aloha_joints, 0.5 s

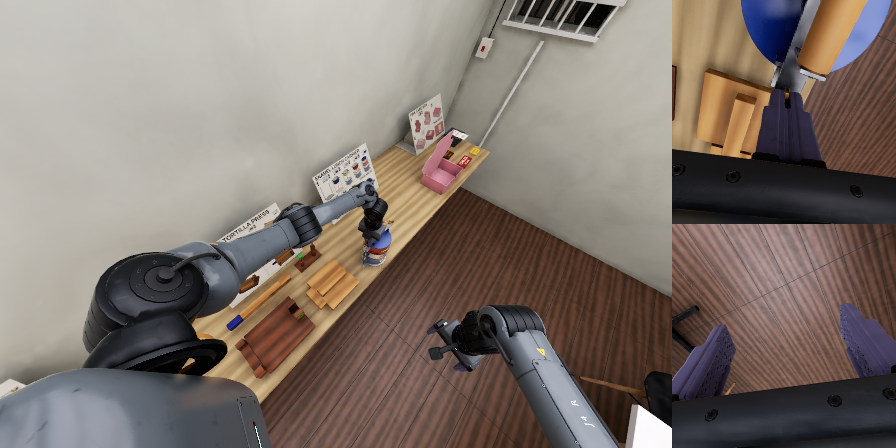R joints 78 5 -103 66 -72 -5 152, 515 -15 314, 0 0 -100, 0 100 0, 94. L joints 47 28 -23 31 -68 -51 -96, 569 429 230, 0 0 -100, 43 -90 -1, 3. Torso joints 724. Base. Head 60 54. Camera 196 63 1048, 29 51 -81, 87 -50 0
[0.818, 0.496, -0.399, 0.535, -1.181, -0.894, -1.682, 0.03, 1.365, 0.082, -1.806, 1.145, -1.258, -0.084, 2.645, 1.00, 0.724, 0.000, 0.000, 0.000, 1.047, 0.943]

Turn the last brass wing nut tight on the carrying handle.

[0.842, 0.511, -0.492, 0.524, -1.193, -0.817, -2.174, 0.43, 1.365, 0.082, -1.806, 1.144, -1.258, -0.083, 2.644, 1.00, 0.724, 0.000, 0.000, 0.000, 1.046, 0.943]
